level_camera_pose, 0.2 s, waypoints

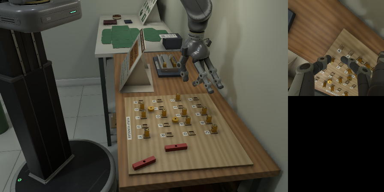R 198 451 864, 0 100 0, 62 0 -78, 27, tips 0 -26 175, 30 124 157, 0 25 178, -30 125 157. Base. Camera 1372, 0 53 85, 100 0 0
R549613466500600500562500422027t500500500i500500500m500500500r500500500 B500500500

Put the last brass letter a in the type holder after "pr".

R552613457500600500583500444028m500499500r500499501
